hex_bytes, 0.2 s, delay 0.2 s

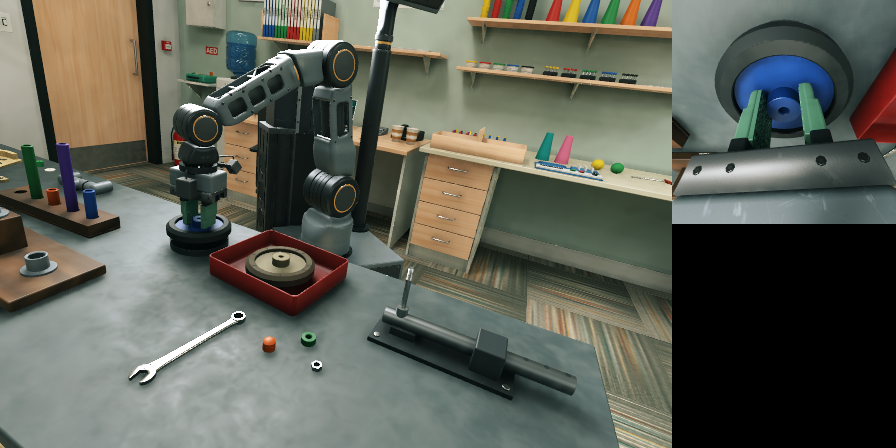R -247 309 706, -1 100 0, 96 1 -29, 31. Base. Camera 366, 4 38 92, 99 -11 0

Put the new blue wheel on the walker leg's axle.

7BB8BF5C77FE7F474EFFF800800800
